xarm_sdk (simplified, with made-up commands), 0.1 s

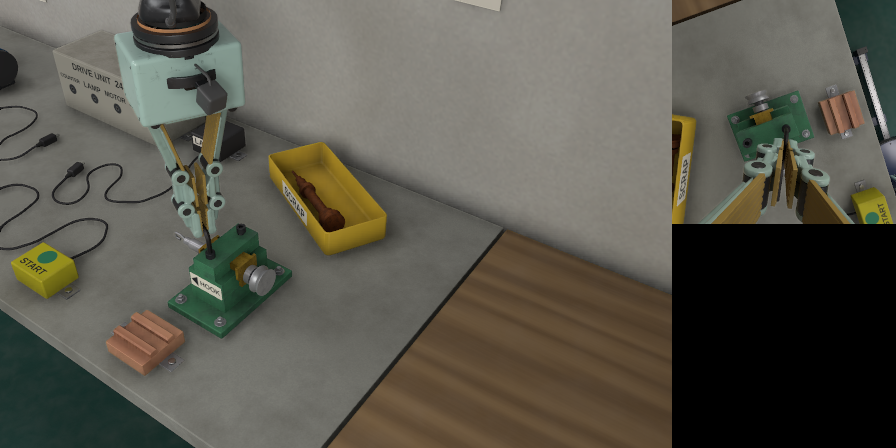R 596 505 937, -1 -1 -100, -46 -89 1, 4. Camera 1135 33 1482, -45 64 -62, 82 58 1
arm.set_servo_cartesian([596.1, 504.6, 937.0, 179.4, 0.0, -27.6])
arm.set_gripper_position(17)

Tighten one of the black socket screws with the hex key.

arm.set_servo_cartesian([601.7, 509.5, 937.0, 180.0, 0.0, -45.1])
arm.set_gripper_position(0)
